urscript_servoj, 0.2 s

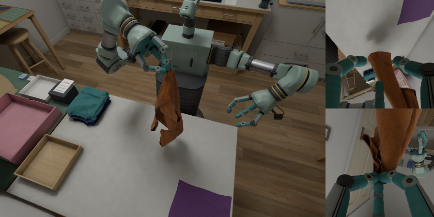R joints 104 14 -31 81 120 -109 -32, 529 17 523, 40 81 -43, -82 53 24, 0, tips 0 -10 143, 7 3 143, -7 1 142. L joints 111 68 -77 99 -89 101 30, 469 297 292, 28 -58 -77, 92 39 5, 56, tips 0 36 147, 31 -18 147, -31 -18 146. Torso joints 259. Base. Camera 911 119 863, -56 -17 -81, -28 96 0
servoj([1.8146, 0.2465, -0.5324, 1.4051, 2.0983, -1.8951, -0.5658]) # right
rq_move(254) # right
set_thumb([0.000, -0.010, 0.143]) # right
set_index([0.007, 0.003, 0.143]) # right
set_middle([-0.007, 0.001, 0.142]) # right
servoj([1.9355, 1.1940, -1.3402, 1.7315, -1.5599, 1.7701, 0.5238]) # left
rq_move(155) # left
set_thumb([0.000, 0.036, 0.147]) # left
set_index([0.031, -0.018, 0.147]) # left
set_middle([-0.031, -0.018, 0.146]) # left
set_torso([0.259])
set_base([0.000, 0.000, 0.0000])

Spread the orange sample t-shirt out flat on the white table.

servoj([1.7985, 0.2540, -0.4900, 1.3429, 2.2310, -1.9311, -0.6830]) # right
rq_move(213) # right
set_thumb([0.000, 0.012, 0.129]) # right
set_index([-0.021, -0.013, 0.119]) # right
set_middle([0.020, -0.012, 0.119]) # right
servoj([1.8931, 1.1604, -1.2953, 1.6829, -1.4442, 1.7289, 0.4723]) # left
rq_move(158) # left
set_index([0.030, -0.017, 0.147]) # left
set_middle([-0.031, -0.017, 0.147]) # left
